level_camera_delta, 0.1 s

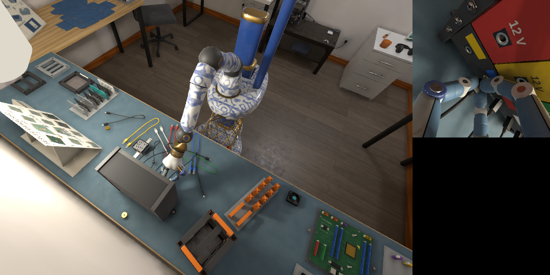R -136 880 288, -35 72 -60, -93 -35 13, 7, tips 0 -13 146, 6 3 142, -13 6 146. Base. Camera 953, 6 85 52, 100 -7 0

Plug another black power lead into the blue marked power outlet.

R497501497497500501493t500507496i497498498m510492494 B500500500
